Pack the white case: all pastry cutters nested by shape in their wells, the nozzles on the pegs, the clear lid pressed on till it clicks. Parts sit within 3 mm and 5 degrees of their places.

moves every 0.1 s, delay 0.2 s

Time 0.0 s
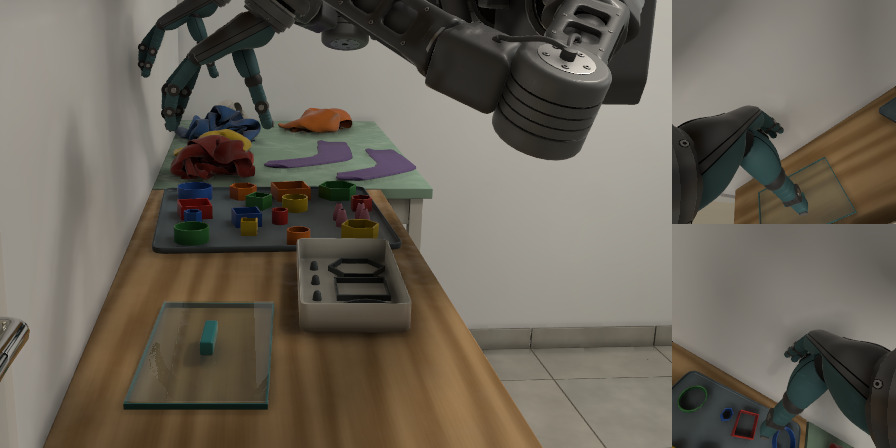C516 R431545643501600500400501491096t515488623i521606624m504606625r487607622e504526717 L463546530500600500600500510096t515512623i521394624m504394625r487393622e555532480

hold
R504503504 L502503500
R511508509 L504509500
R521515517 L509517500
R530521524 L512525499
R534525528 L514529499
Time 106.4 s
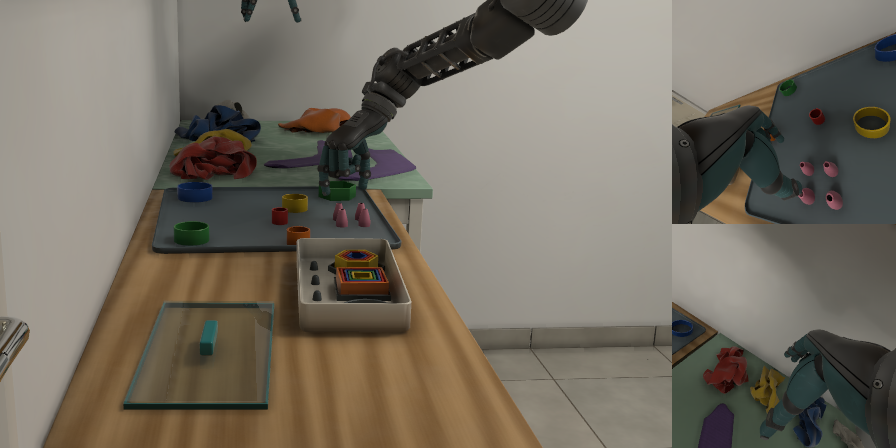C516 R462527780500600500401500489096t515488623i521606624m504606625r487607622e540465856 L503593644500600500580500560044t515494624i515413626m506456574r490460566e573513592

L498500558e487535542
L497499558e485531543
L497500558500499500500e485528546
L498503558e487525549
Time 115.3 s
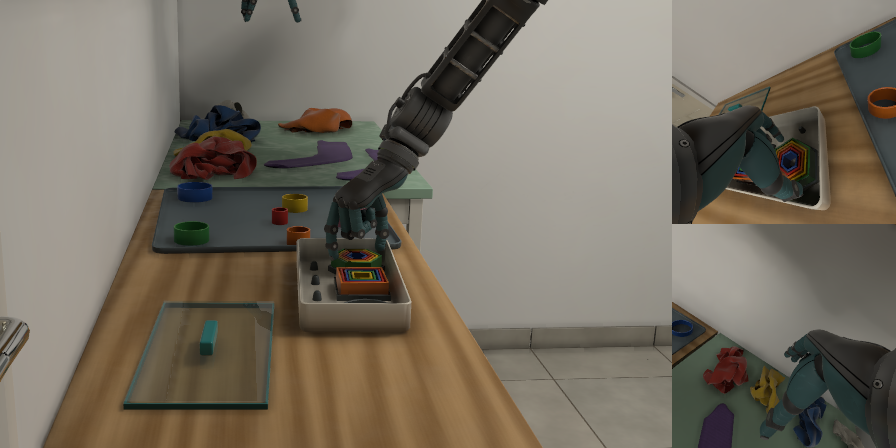C516 R462527780500600500401500489096t515488623i521606624m504606625r487607622e540465856 L508601576500600500583500556047t515496624i516411626m506456566r489458558e579479575

L478492545r501502504
L477498548t500499500r500501503
L476499548m500500501
L477500548
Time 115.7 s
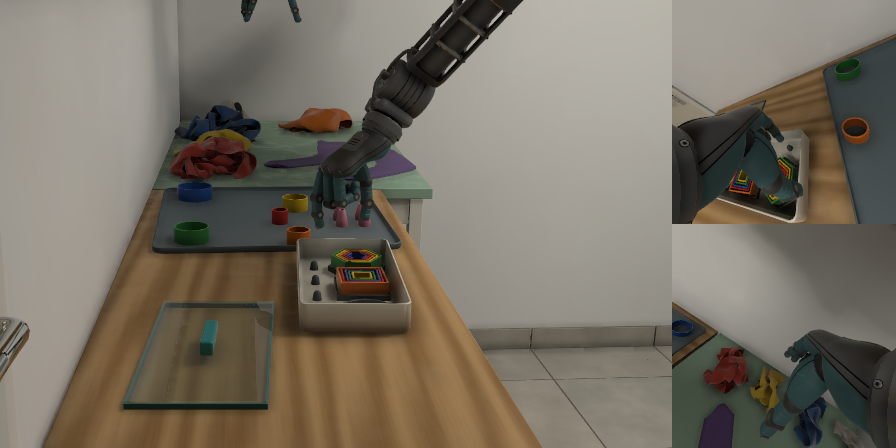C516 R462527780500600500401500489096t515488623i521606624m504606625r487607622e540466856 L500593592500600500583500556047t515496624i515411626m506457573r490460565e577482576

L477500549
L477500548e485535517
L476500547500500501500e482534519
L476500547
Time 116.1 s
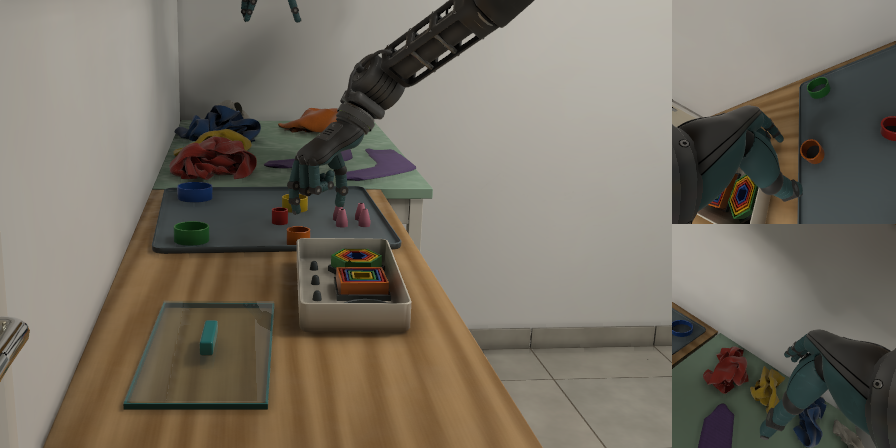C516 R462527780500600500401500489096t515488623i521606624m504606625r487607622e540465856 L490593611501600500583499556046t515495624i515411626m506457574r490460566e572496581

L477501548
L478504548
L479507545
L485514533
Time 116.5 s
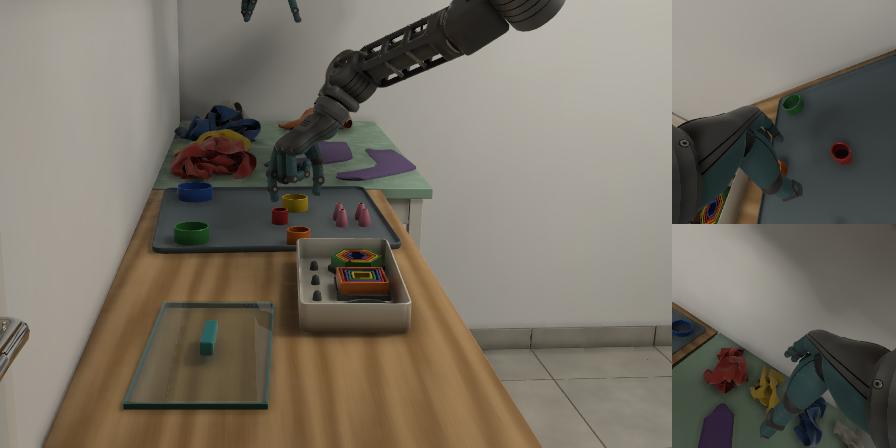C516 R462527780500600500401500489096t515488623i521606624m504606625r487607622e540465856 L481593628500600500583500556046t515495624i515411626m506457574r490460566e566507588

L491517519
L497514507
Le496501502
L500501500500501500500
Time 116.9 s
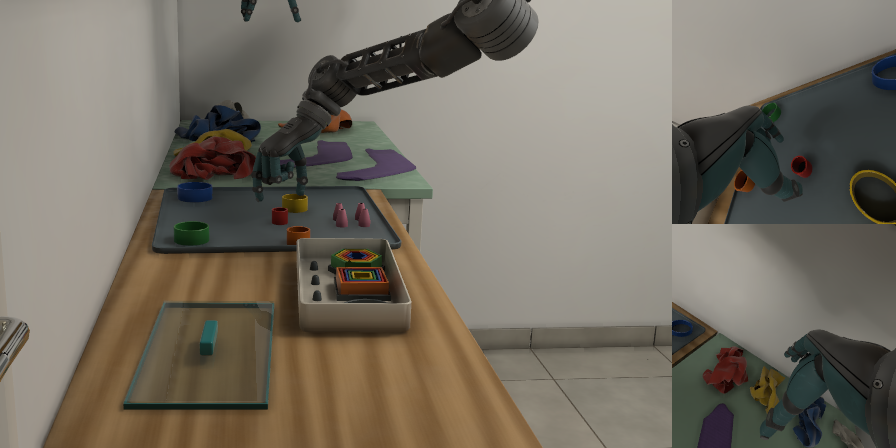C516 R462527780500600500401500489096t515488623i521606624m504606625r487607622e540465856 L474598641500600500583499556046t515495624i515411626m506457574r490460566e560518599

hold
hold
L501504500t500495500i500504500
L501508500
